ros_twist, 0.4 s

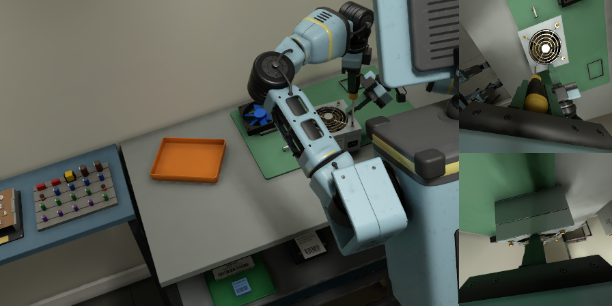R 553 21 113, 3 80 -60, -100 3 0, 0. L 499 45 268, 0 -1 -100, 84 -55 1, 31. Base. Camera -572 575 1235, 69 -10 -71, -26 -96 -13

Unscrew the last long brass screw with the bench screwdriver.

right_twist: {linear: {x: 0.000, y: 0.000, z: 0.000}, angular: {x: 0.00, y: 0.00, z: 0.00}}
right_gripper: {position: 0.000}
left_twist: {linear: {x: 0.006, y: -0.007, z: 0.000}, angular: {x: 0.00, y: -0.02, z: -2.20}}
left_gripper: {position: 0.000}
cmd_vel: {linear: {x: 0.000, y: 0.000}, angular: {z: 0.000}}
